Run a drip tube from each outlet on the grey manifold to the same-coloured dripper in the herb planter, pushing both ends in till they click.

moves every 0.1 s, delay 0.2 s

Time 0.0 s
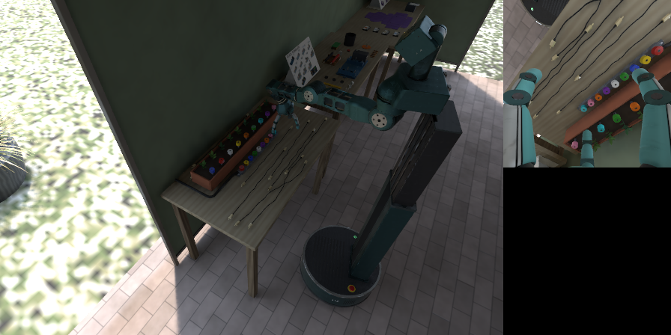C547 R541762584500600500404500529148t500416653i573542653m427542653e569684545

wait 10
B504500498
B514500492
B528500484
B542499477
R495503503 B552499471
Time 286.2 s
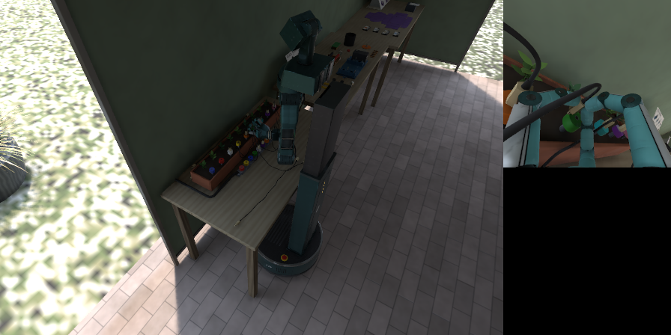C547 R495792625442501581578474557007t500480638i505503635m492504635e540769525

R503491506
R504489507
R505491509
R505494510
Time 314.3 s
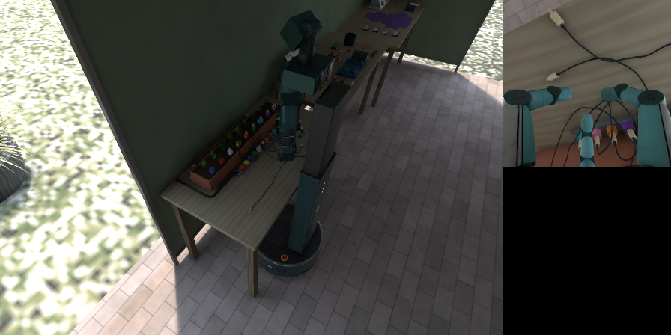C547 R561803595505600500401505491044t500468642i526515642m474515642e541770532

R536509490501528497500t500500496i502501496m497501496
R534511489502527498500t500502496i501500498m499500498
R531513487502525498500t500505496i498499498m502499498
R527514486501523498500i497498498m503498498
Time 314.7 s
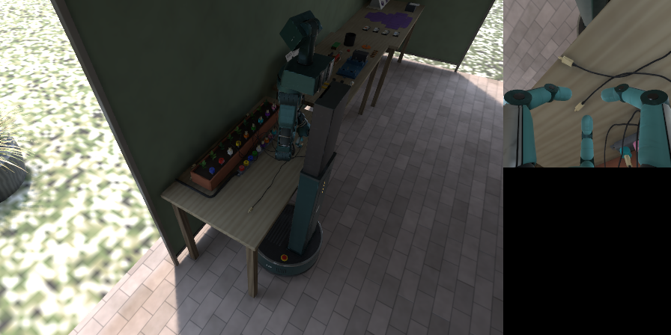C547 R578806589508600499405508531048t500466640i527516639m473516638e539771535

R520514488501519498500t500503499
R513513490501513498500i497498499m504498499
R507508495500507499500t500501500i496498500m504498500
R502503498t500502500
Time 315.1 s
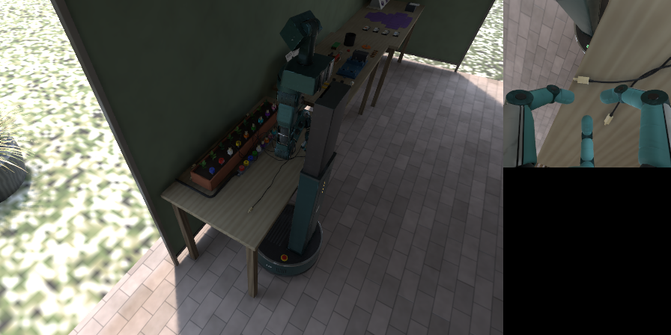C547 R590812583509600499421508561042t500471636i526515637m474515636e539771538

Rt500503499i498499499m501499499
Rt500508496i492495495m508495495
R500502500t500500499i499499499m501499499
R499513497500501500500t500504498i493496497m507496497
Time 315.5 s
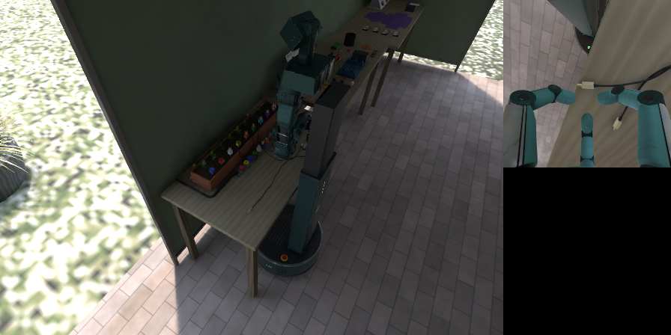C547 R591814582510599498425509565036t500473636i522513636m478513636e539771539

R497525495500503500500t500498503i504502503m497502503
R497529495t500500502
R498525497
R500519499i502501501
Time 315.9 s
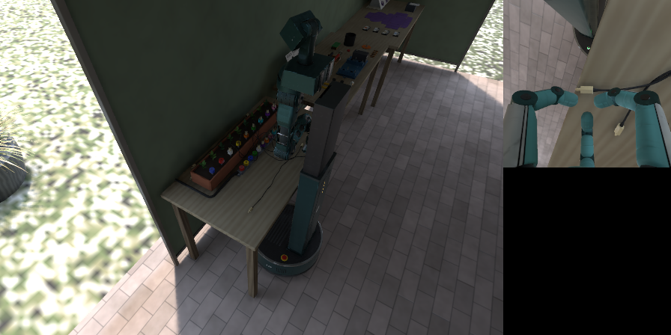C547 R591819581510599498426509567026t500477635i517510634m483510634e538771538

R500513500
R500508500
R500504500
R500502500
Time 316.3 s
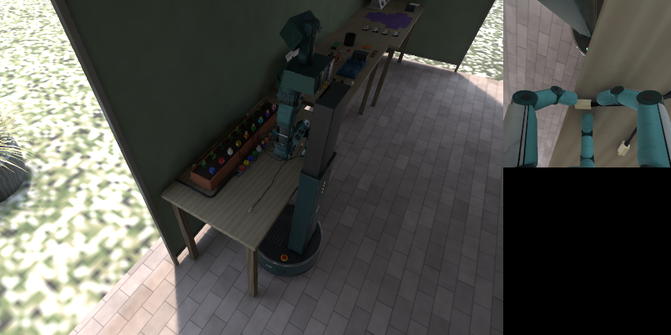C547 R590828580510599498427509567033t500475636i522512636m479512636e538771537

hold
hold
Rt500503500i498499500m502499500
Rt500506500i496498500m504498500
Ri496498500
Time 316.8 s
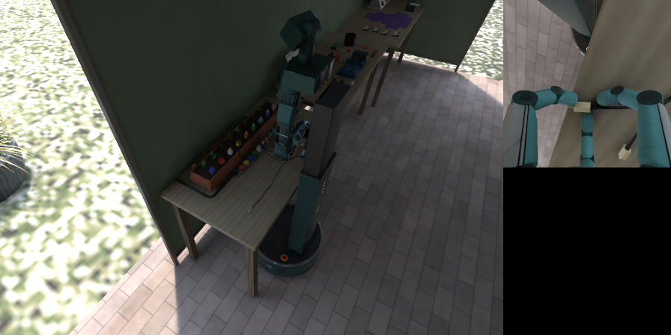C547 R590829580510599498427509567033t500475636i522512636m479512636e538771537

Rt500504500i496497500m504498500
Rt500503500i496497500m504498500
Rt500503500i496497500m504498500
Rt500504500i496497500m504497500
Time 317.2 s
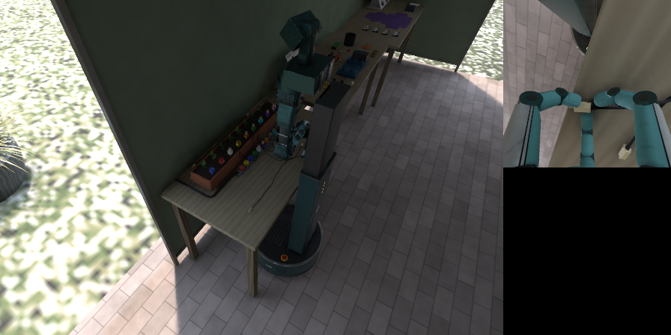C547 R590829580510599498427509567022t500481637i517510637m483510636e538771537

Rt500498500i496497500m500500499
Ri496497500m499500499
Ri495497500
Rt500505497i495497496m506497496
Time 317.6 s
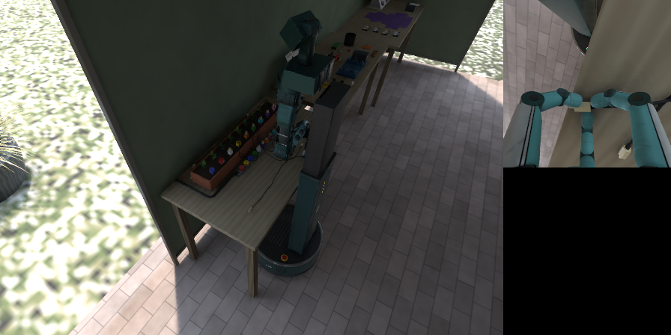C547 R590829580510599498427509567017t500482637i513507637m484509637e538771537

Rt500513492i487492488m516491489
Rt500519486i480488477m524486479
Rt500518487i480488479m525486478
Ri481489481m526485478
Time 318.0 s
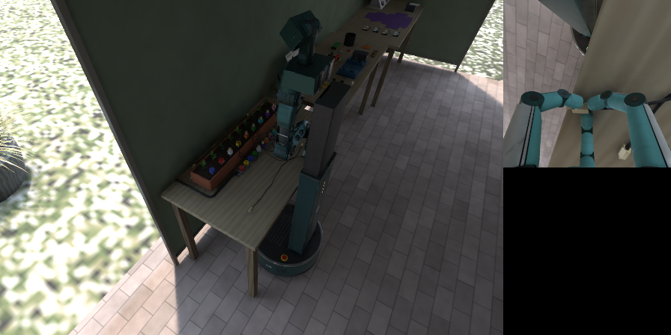C547 R590829580510599498427509567011t500486634i508504634m484509636e538771537

R500497500t500514490i482489482m528484477
R500494500t500514489i481489480m529483476
R500489500t500515488i480489479m530483475
R500484500t500516487i479488477m531482473
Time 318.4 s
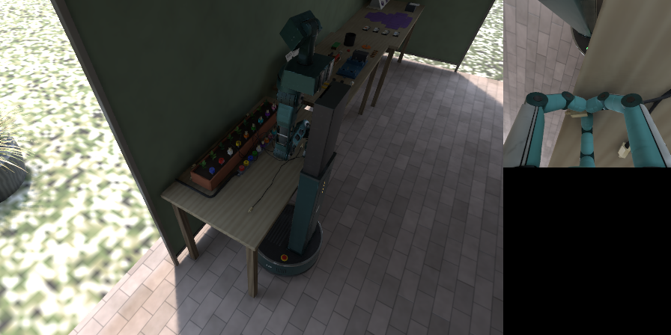C547 R590828580510599498427509567007t500490633i505503633m483510636e538771537

R500480500
R500479500t500517486i478488476m532482472
R500486500
hold
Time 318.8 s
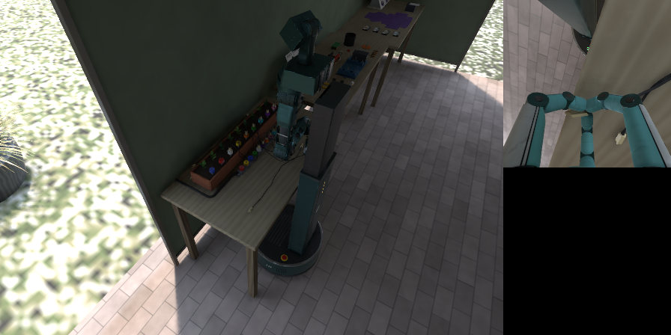C547 R590821580510599498427509567006t500491634i504503634m483510636e538771537

hold
hold
R501500509500493500500
R501499518500486500500
R499497522500483500500
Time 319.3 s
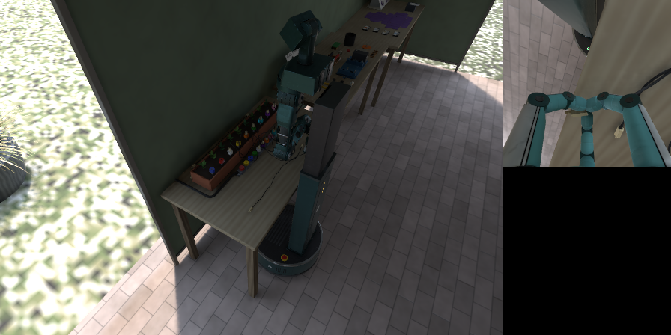C547 R590819580510599498427509567006t500491635i504502635m483510637e538771537

R497496522500483500500
R494495522500482500500
R493494522501482500500
R491495521501483500500
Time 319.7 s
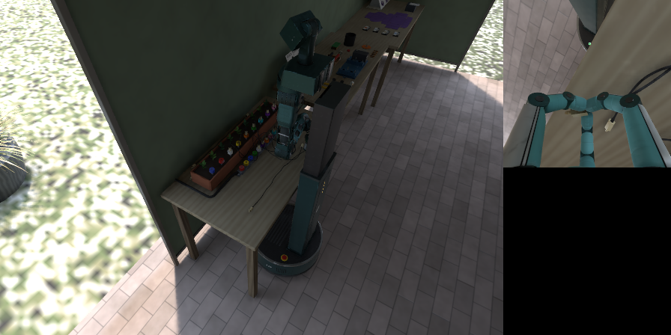C547 R590818588510599500414509550006t500491635i504502635m483510637e539771539

R490496520500483500500
R488497519500483500500
R487497519501483500500
R486499518500483500500
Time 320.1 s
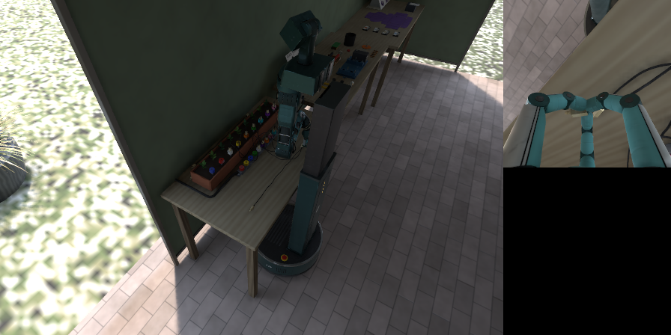C547 R587816597510599502404509526006t500491635i504502635m483510637e540771540

R486500516500483500500
R486500516500483501500
R486501515501483501500
R486502514501483500500
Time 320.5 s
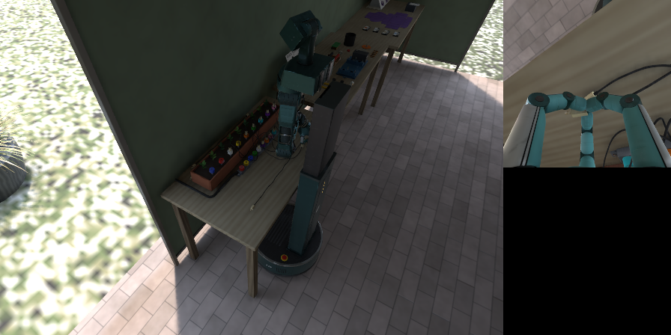C547 R581815605510599505400510502006t500491635i504502635m483510637e540771540

R485504512500483500500
R486505511500483500500
R487506509500483500500
R488507508501483500500
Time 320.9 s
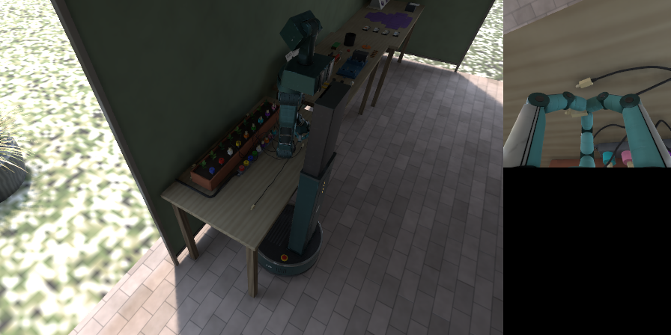C547 R575816611508599507403509477006t500491635i504502635m483510637e540771539

R489508506501483501500
R490510504500483501500
R492512502500483500500
R493513500500483500500
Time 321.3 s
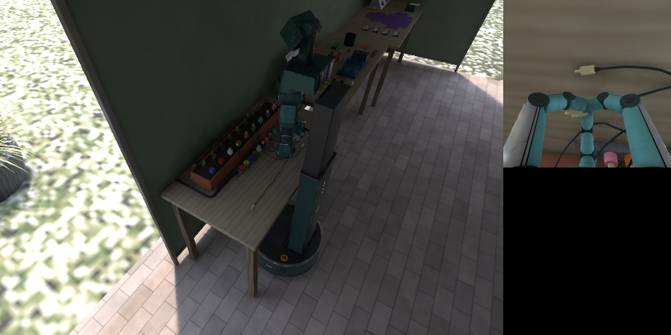C547 R570819615506599509412509454006t500491635i504502635m483510637e540771537

R495514498501484500500
R498514498501490500500
R499512499t500513488i482490481m526485479
R500507500t500505497i493496495m511494495
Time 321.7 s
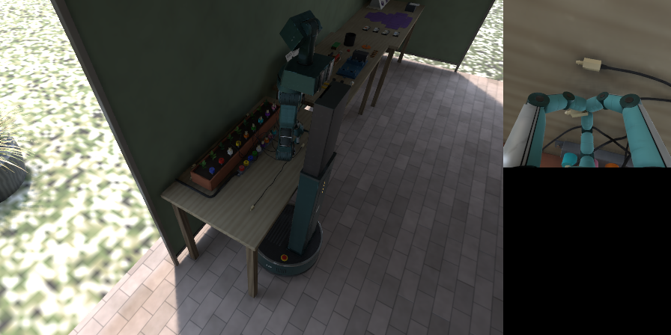C547 R567825615503599510426509434006t500491635i504502635m483510637e539770533

Rt500499500i500500501m501500500
Ri501501500m499500500
Rt500498499i502501499
Rt500498499i502501499m499500499
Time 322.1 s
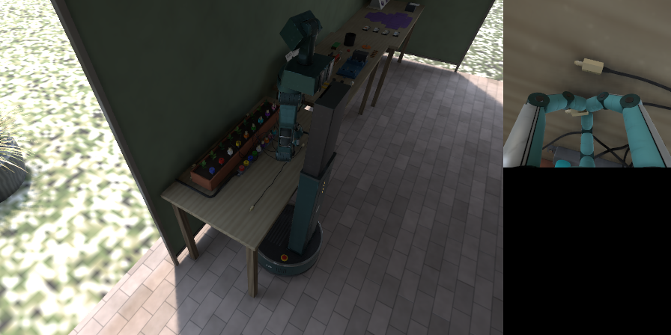C547 R566828615503599510428509431007t500491635i505503635m482510638e539770532

Rt500494500i506503500m497502499
Rt500487501i516509501m491505499
hold
Rt500492501i510506501m496502499
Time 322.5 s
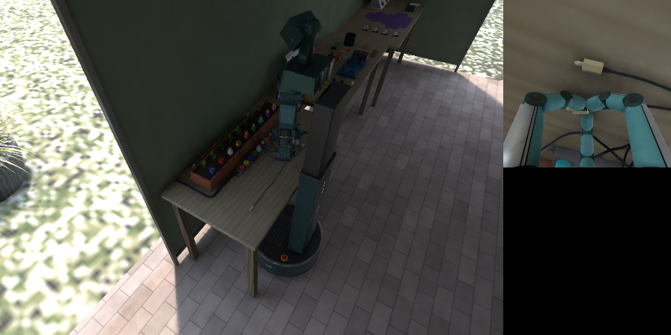C547 R567828615503599510428509431013t500487635i507504635m480511638e539770532

Rm501499500
Rm504498500
R500499500t500497501i503501501m502499500
R500495500
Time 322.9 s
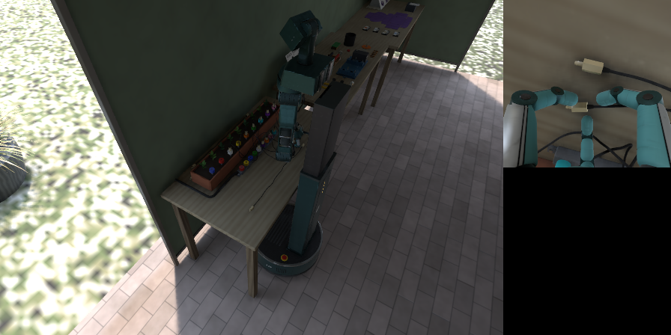C547 R567828615503599510428509431036t500476636i521512636m474515637e539770532

R500490500t500498500i502501500
R500482500
R500474500t500502500i498499500m502499500
R500473500t500504499i496498498m504498498
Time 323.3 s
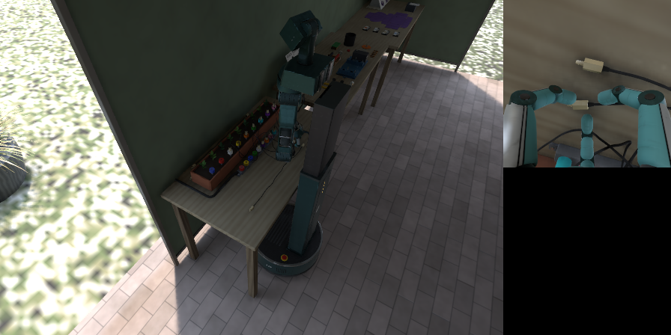C547 R567826615503599511428509431038t500473637i523513637m476514637e539770532

R500477500t500502500i499499500m502499500
R500486500t500503499i496498498m504497498
Rt500499500i501500501m500500501
hold
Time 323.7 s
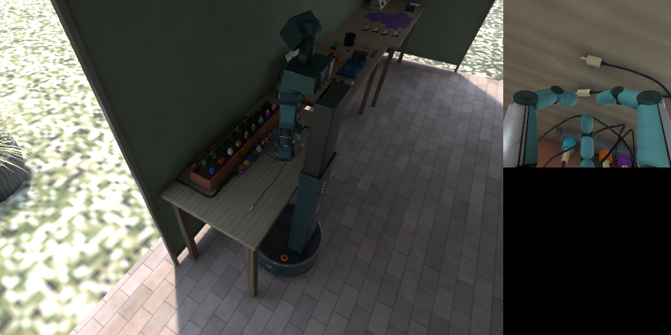C547 R567816615503599511428510431032t500476636i521512635m479512636e539770533

hold
R503499499500506501500
R507498498500514502500
R509498498500522502500
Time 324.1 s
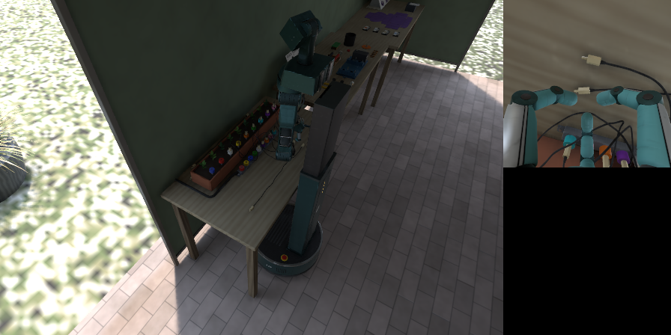C547 R567814615503599510427509432033t500475636i521512636m479512637e539770533

R508498498501527502500
R508499498501529502500
R507499498501530502500
R507499498500530502500
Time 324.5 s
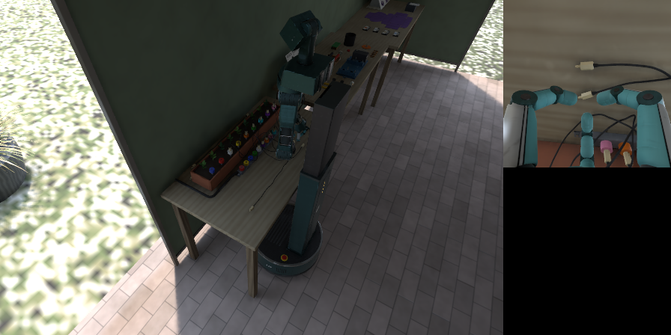C547 R570813614503599511409507459033t500475636i521512636m479512637e540771536

R507498499500530502500
R507499499500530502500
R507500498501529502500
R507500498501528502500
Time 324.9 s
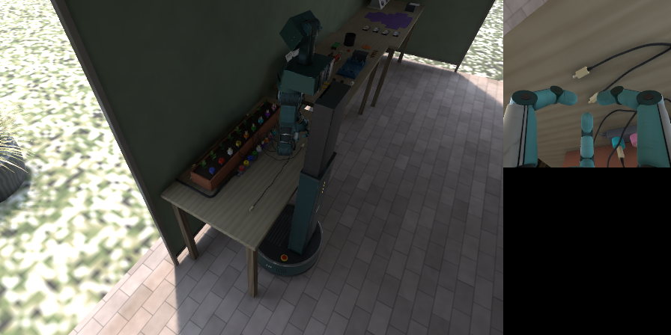C547 R573813613504599510400504502033t500475636i521512636m479512637e541771543

R507500498500526502500
R506503498500520502500
R505504499500514501500
R503503499500507500500
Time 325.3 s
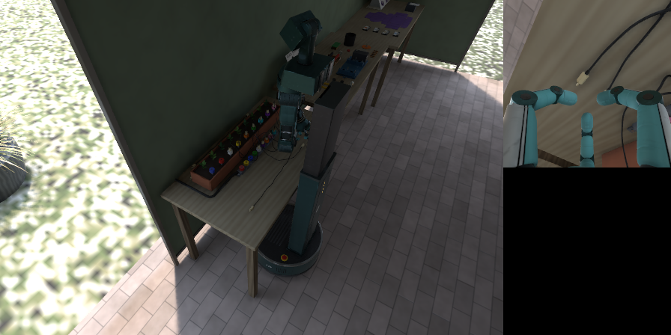C547 R576813612505599509408501540033t500475636i521512636m479512637e543771550

hold
hold
hold
R501514495500498500500
R503527491500496500500
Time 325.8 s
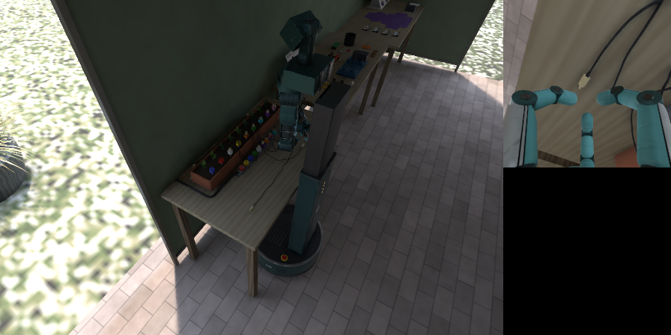C547 R577814612506599509413501548033t500475636i521512636m479512637e543770552

R503530491
R502525494
R501518497
R500513499
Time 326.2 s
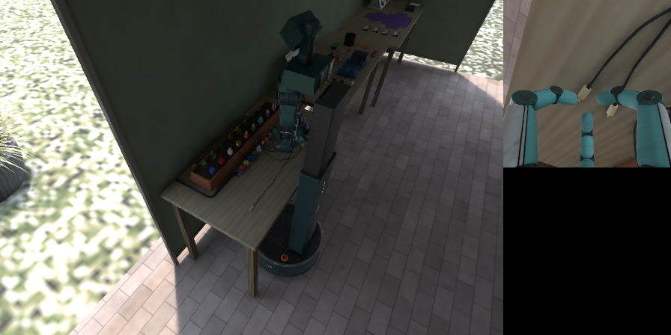C547 R578823609505599509411501545033t500475636i521512636m479512637e542771548

R500508501
R500505500
hold
hold
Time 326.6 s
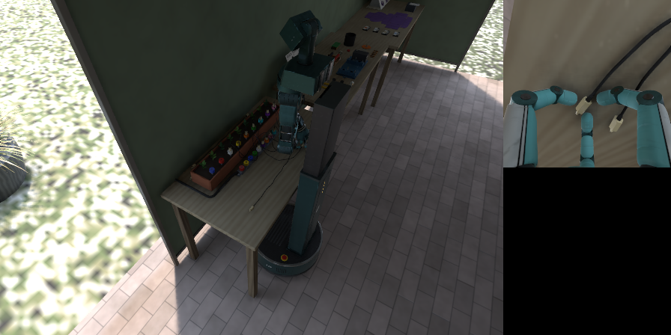C547 R578829608505599509411501545033t500475636i521512636m479512637e542771547

Rt500503500i498499500m503499500
Rt500505500i496498500m504497500
hold
Rt500504500i496498500m505497500
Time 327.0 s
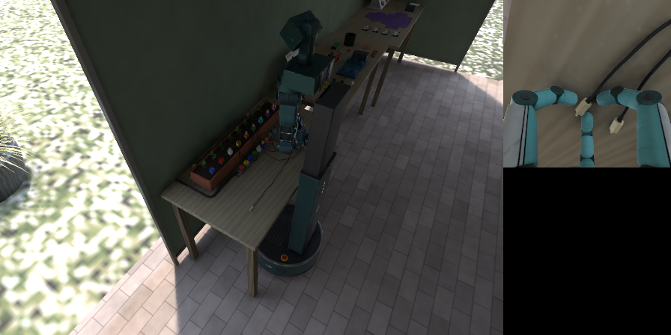C547 R578829608505599509411501545031t500476636i521512636m480512637e542771547

Rt500503500i496498500m505497500
Rt500503500i496498500
Rt500503500i496498500m505497500
Rt500499500i496498500m500500499
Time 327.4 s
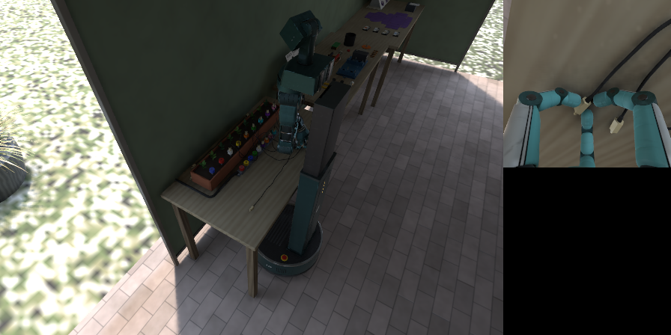C547 R578829608505599509411501545020t500481636i516509636m485508637e542771547

Ri496498500m500500499
Ri496497500
Ri495497500
hold
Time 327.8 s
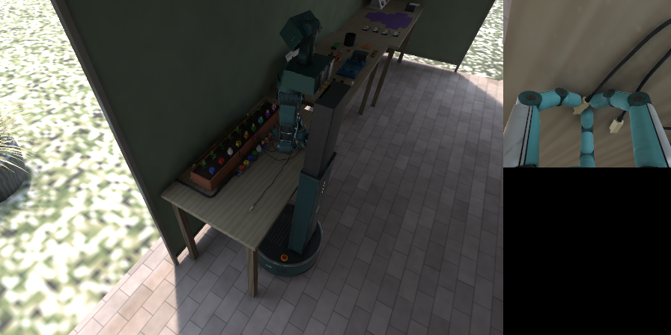C547 R578829608505599509411501545016t500481636i512507637m486508636e542771547

Ri495497499
Rt500505498i495497496m505497497
Rt500514492i485491486m516491488
Rt500521485i478487475m523487477
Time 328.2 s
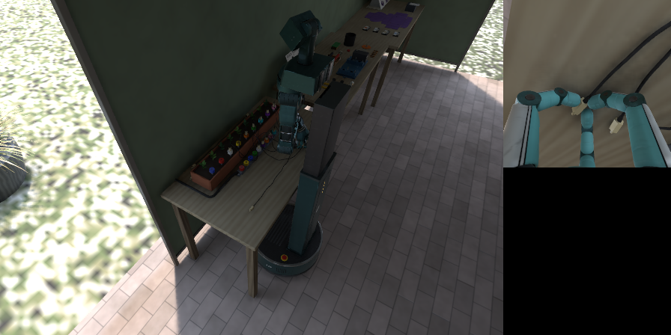C547 R578829608505599509411501545014t500480636i508505637m486508636e542771547

Rt500523483i476486473m524486475
R500498500t500521486i480489479m520489481
R500494500t500518489i484491484m515491486
R500489500
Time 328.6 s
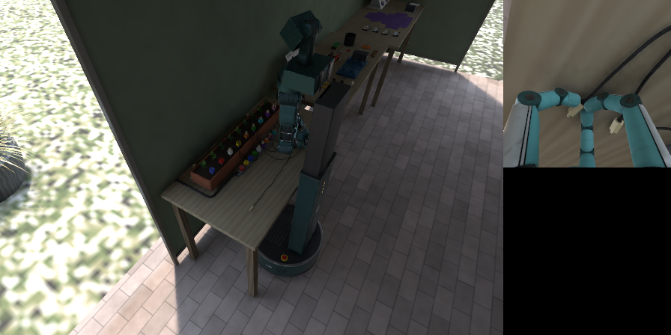C547 R578829608505599509411501545006t500480636i504502634m492505634e542771547

R500484500
R500480500
R499479501
R499486500
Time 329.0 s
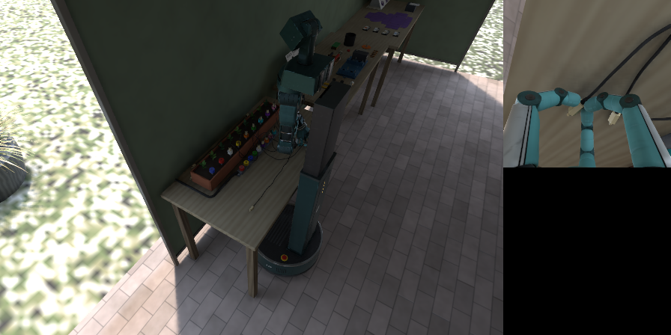C547 R578824608505599509411501545006t500480637i504502635m492505634e542771547

R500495500
hold
hold
hold
hold
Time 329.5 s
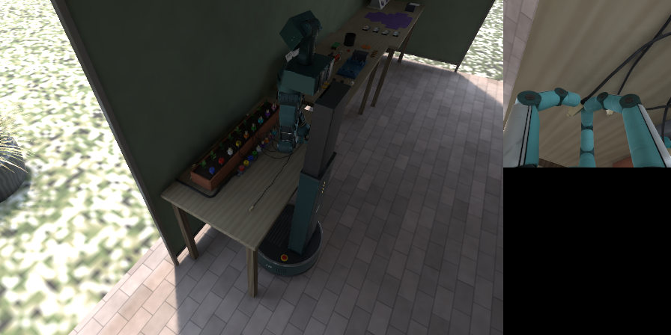C547 R578819608505599509411501545006t500480637i504502635m492505634e542771548

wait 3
R496491499499494498500
R491482498498488494500
R487477496496482490500
R485476494494478488500
R485476492492477486500t500520487i483490482m516490484
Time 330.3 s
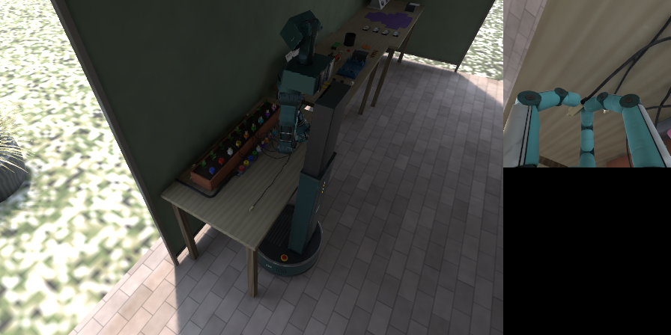C547 R577816608509599508408505538006t500480637i504502635m492505634e542771546

R486477492492478484500t500522484i481489478m519489481
R487478492491479483500t500524482i479488475m521488478
R487479492491480483500t500525481i478487473m522487476
R486479493491480482500
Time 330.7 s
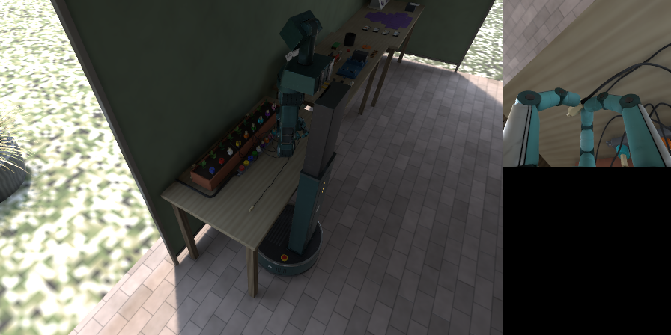C547 R571805605527596504404527506006t500480637i504502635m492505634e541771540

R485480494492481481500
R484482495492482480500
R483484496493482480500
R480485497493482480500
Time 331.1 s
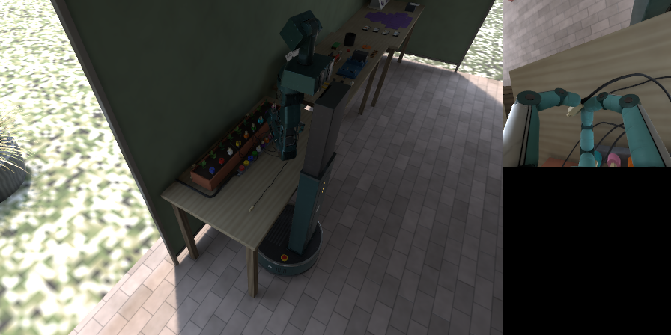C547 R566796602551586503417550474006t500480637i504502635m492505634e543771535

R477486497494481480500
R474489497495481480500
R472492496496481480500
R470495495496480481500
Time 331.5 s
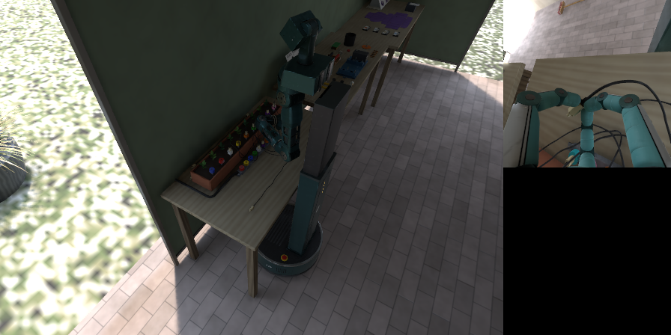C547 R558789601572568512445567450006t500480637i504502635m492505635e547770534

R469497494496479482500
R469500492497479482500
R469502491497478483500
R470504489497478483500
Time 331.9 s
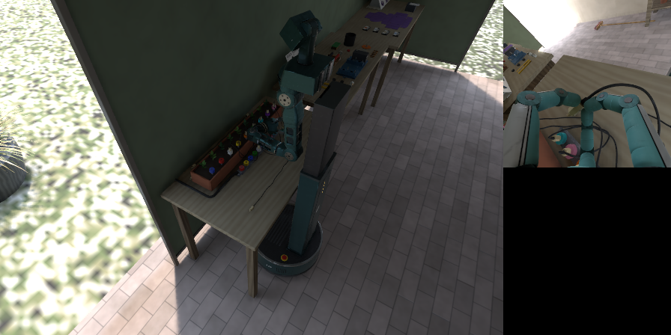C547 R546785600582547532483574435006t500480637i504502635m492505635e551770536

R472506488497478484500
R474508487497478484500
R476509487496477484500
R478511486496477483500
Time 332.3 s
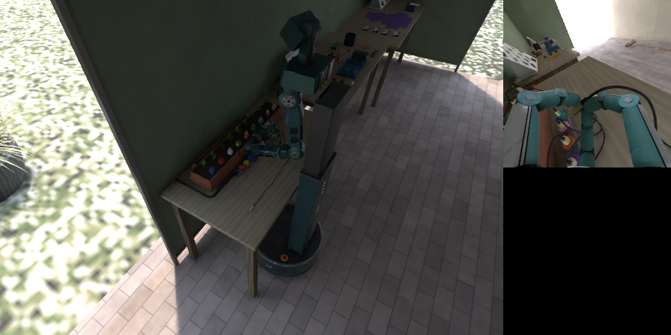C547 R533786596578527557523571433006t500480637i504502635m492505635e556770539

R480511487496478483500
R483512488496479483500
R485512489497479483500
R486512490497478482500
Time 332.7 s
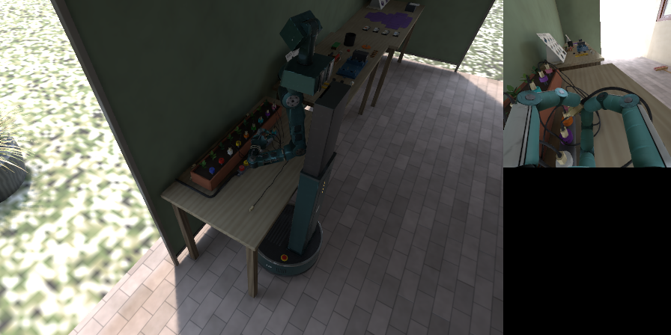C547 R522789591560513579560557445005t500480637i504502635m492505635e560769545

R487511492497479481500
R487511494498480481500
R487511495499480481500
R487512496499479481500
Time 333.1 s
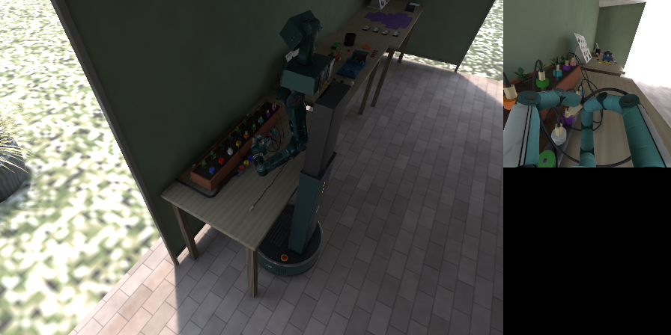C547 R515794587535504594587536466005t500480637i504502635m492505635e563767553

R487511498500479480500
R487511499500480480500
R486512500501481480500
R486512501501481481500
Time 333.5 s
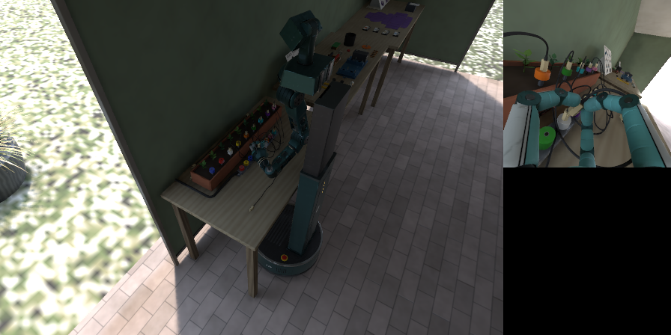C547 R509798586505499600600508495005t500480637i504502635m492505635e565765563

R486512502501483483500
R490510503501488488500
R495507504501494493500t500524483i479488476m521488478
R498503503501497496500
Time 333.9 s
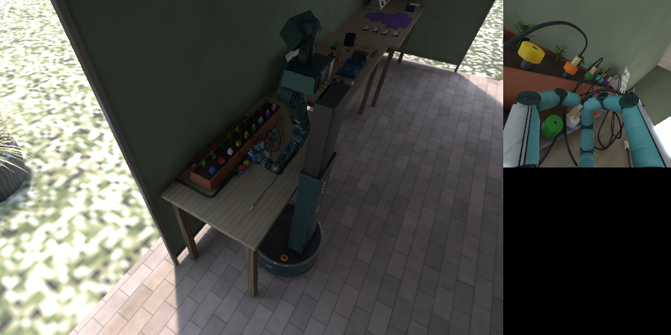C547 R502803586478500598596481521005t500480637i504502635m492505635e570761570

Rt500521487i483490482m517490484
hold
hold
hold
